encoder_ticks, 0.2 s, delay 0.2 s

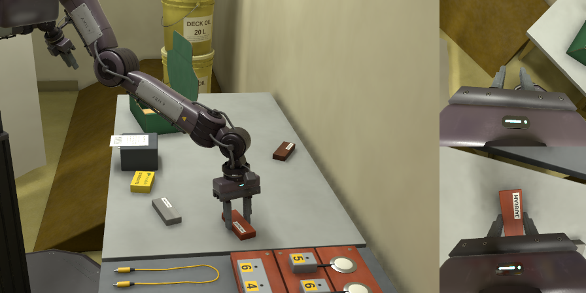R joints 4 32 66 39 -6 -63 48, 182 -752 16, -7 -16 -99, -93 38 0, 41. L joints -26 4 15 121 -33 -63 25, 403 277 150, 47 0 -88, 0 -100 0, 30. Torso joints 903. Base. Camera -729 -1484 776, 68 60 -43, 67 -74 3
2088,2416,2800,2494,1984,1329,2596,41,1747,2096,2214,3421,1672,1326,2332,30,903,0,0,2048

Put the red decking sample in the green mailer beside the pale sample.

2054,2328,2857,2798,1919,1127,2559,31,1747,2096,2214,3420,1671,1326,2332,30,903,0,0,2048
